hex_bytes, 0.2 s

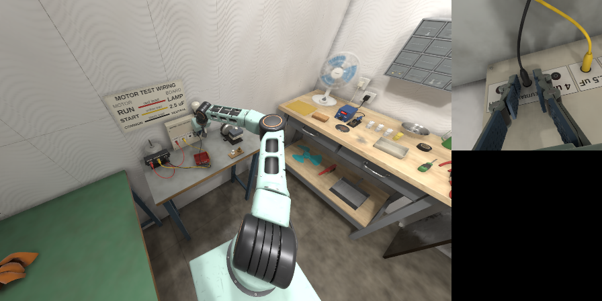R -184 626 768, -29 85 43, -83 0 -56, 24. Camera 715, 0 72 70, 100 0 0

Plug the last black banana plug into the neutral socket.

8107FF7CF800800800D15
